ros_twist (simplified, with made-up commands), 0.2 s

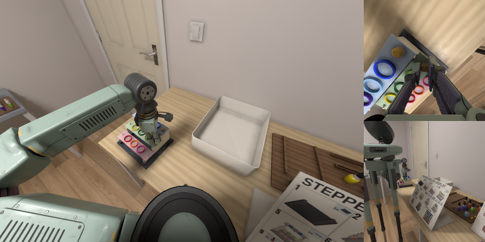R 532 135 917, 0 1 -100, -99 -11 0, 13. Base. Camera 236 4 1347, 69 3 -73, 5 -100 0

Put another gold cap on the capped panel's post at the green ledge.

twist: {linear: {x: 0.000, y: -0.001, z: -0.035}, angular: {x: 0.00, y: 0.00, z: 0.00}}
gripper: {position: 0.000}
cmd_vel: {linear: {x: 0.000, y: 0.000}, angular: {z: 0.00}}
